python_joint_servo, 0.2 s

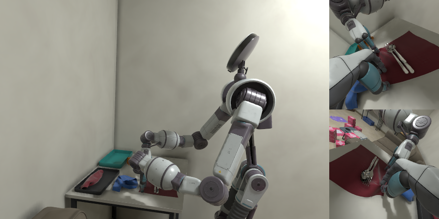R joints 38 21 -37 90 66 -82 -61, 591 -14 46, -1 1 -100, -11 99 1, 0, tips 22 53 151, 29 70 153, 6 69 153. L joints 28 29 -27 95 65 -76 -57, 577 134 20, 0 -2 -100, -15 99 -2, 37, tips 22 -31 152, 30 -86 154, 6 -90 154. Torso joints 554. Base. Camera 266 1400 704, 16 -98 -14, -98 -17 6
right.servo_j([0.666, 0.367, -0.647, 1.563, 1.155, -1.429, -1.070])
right.gripper.move(0.000)
right.move_thumb(0.022, 0.053, 0.151)
right.move_index(0.029, 0.070, 0.153)
right.move_middle(0.006, 0.069, 0.153)
left.servo_j([0.484, 0.510, -0.465, 1.660, 1.140, -1.328, -1.003])
left.gripper.move(0.037)
left.move_thumb(0.022, -0.031, 0.152)
left.move_index(0.030, -0.086, 0.154)
left.move_middle(0.006, -0.090, 0.154)
torso.move(0.554)
base.move(0.000, 0.000, 0.000)

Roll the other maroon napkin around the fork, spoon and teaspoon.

right.servo_j([0.668, 0.368, -0.646, 1.564, 1.155, -1.429, -1.069])
right.move_thumb(0.023, 0.062, 0.148)
right.move_index(0.029, 0.062, 0.150)
right.move_middle(0.006, 0.067, 0.152)
left.servo_j([0.481, 0.508, -0.462, 1.656, 1.146, -1.321, -1.011])
left.gripper.move(0.023)
left.move_thumb(0.023, -0.039, 0.151)
left.move_index(0.030, -0.081, 0.154)
left.move_middle(0.006, -0.086, 0.154)
